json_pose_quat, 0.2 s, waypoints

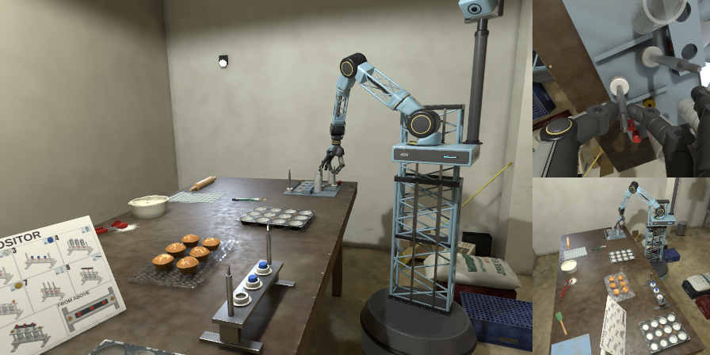R -163 -596 134, -1 -5 -100, -15 -99 5, 7, tips 0 -15 175, 30 99 175, 0 15 177, -30 95 176. Base. Camera 1936 426 566, -78 -60 -20, -60 80 -3
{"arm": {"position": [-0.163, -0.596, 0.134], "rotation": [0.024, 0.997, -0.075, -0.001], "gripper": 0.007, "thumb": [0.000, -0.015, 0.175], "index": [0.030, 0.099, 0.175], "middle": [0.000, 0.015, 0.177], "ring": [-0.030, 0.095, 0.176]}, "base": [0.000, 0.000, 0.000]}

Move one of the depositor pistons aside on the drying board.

{"arm": {"position": [-0.163, -0.596, 0.135], "rotation": [0.025, 0.997, -0.068, -0.001], "gripper": 0.000, "thumb": [0.000, -0.010, 0.173], "middle": [0.000, 0.007, 0.174]}}
